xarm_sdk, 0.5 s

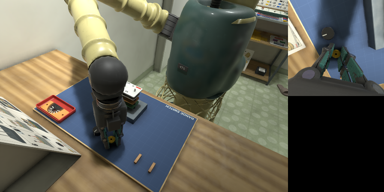R 733 84 834, 0 0 -100, -91 42 0, 22. Camera 927 346 1291, -59 -47 -65, -68 73 10
arm.set_servo_cartesian([732.7, 84.4, 833.7, -179.9, 0.3, -114.9])
arm.set_gripper_position(169)

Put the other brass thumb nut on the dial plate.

arm.set_servo_cartesian([731.9, 83.6, 874.8, -180.0, 0.3, -101.4])
arm.set_gripper_position(0)
